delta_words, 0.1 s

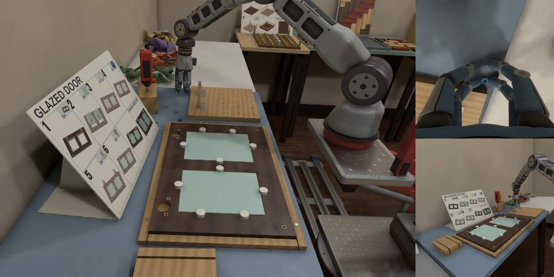R -85 521 1257, -6 100 -1, -26 0 97, 12, tips 18 -14 146, 18 14 146, -18 15 146, -18 -15 146. Base. Camera 1356, 3 53 85, 100 -5 0

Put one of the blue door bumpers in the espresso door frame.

R down 1 tipaway 0 close 7t500503500i500497500m500495500r500505500 B500500500
